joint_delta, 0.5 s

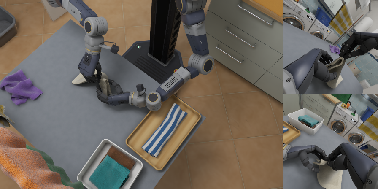R joints 9 84 -79 87 53 -83 77, 523 70 157, -6 16 -98, 100 4 -6, 0, tips 14 40 125, 22 52 126, 5 52 126, -13 47 122, -28 49 109. L joints 60 36 -72 78 114 -56 0, 515 86 96, -21 -96 -18, -98 21 0, 40, tips 15 -19 125, 21 -74 125, 4 -73 126, -12 -75 122, -28 -74 109. Torso joints 542. Base. Camera 766 494 1099, -30 -23 -93, -61 79 0

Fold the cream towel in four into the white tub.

Rt506538480i497477489m500489494r500500500l500501500 L500500500500500500500482t500491500i500510500m500512500r500510500l500510500 B500500500
